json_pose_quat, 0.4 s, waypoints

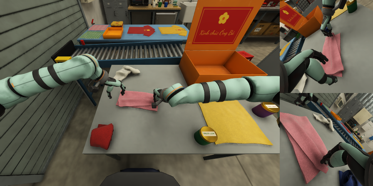R 525 -89 30, 3 6 -100, 98 21 4, 0, tips 11 45 101, 17 34 102, 3 43 104. L 518 123 89, -13 9 -99, -50 86 14, 51, tips 13 -8 105, 18 -71 105, 4 -72 105. Base. Head 0 36. Camera 213 0 474, 64 0 -77, 0 -100 0
{"right": {"position": [0.525, -0.089, 0.030], "rotation": [0.008, -0.629, -0.777, -0.033], "gripper": 0.000, "thumb": [0.011, 0.045, 0.101], "index": [0.017, 0.034, 0.102], "middle": [0.003, 0.043, 0.104]}, "left": {"position": [0.518, 0.123, 0.089], "rotation": [0.050, 0.261, -0.962, -0.059], "gripper": 0.051, "thumb": [0.013, -0.008, 0.105], "index": [0.018, -0.071, 0.105], "middle": [0.004, -0.072, 0.105]}, "base": [0.000, 0.000, 0.000], "head": [0.001, 0.621]}

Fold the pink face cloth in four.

{"right": {"position": [0.501, -0.086, 0.032], "rotation": [0.056, -0.675, -0.735, 0.022], "thumb": [0.018, 0.073, 0.081], "index": [0.015, 0.016, 0.090], "middle": [0.004, 0.032, 0.097]}, "left": {"position": [0.519, 0.123, 0.089], "gripper": 0.052, "thumb": [0.013, -0.007, 0.104]}}
